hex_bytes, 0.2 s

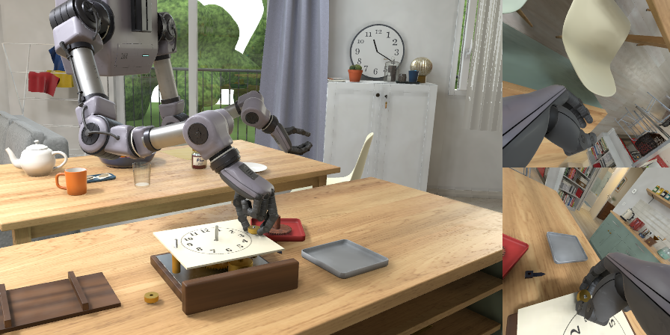R 15 359 982, 0 100 1, 96 0 -29, 17, tips 15 30 123, 22 61 125, 5 62 126, -11 40 63, -27 38 56. L 198 303 1704, 96 -4 27, -4 -100 -1, 17, tips 15 -31 124, 22 -62 125, 5 -63 125, -12 -63 121, -32 -64 109. Base. Camera 1301, 1 23 97, 100 -2 0

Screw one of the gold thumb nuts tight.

7FF8047F67F380CCACFA280380C7FB7FF7E97FA8007EC8008008007F47FF8007ED800800800800800800D3F800800800800800800800800800800800800800800800800800800
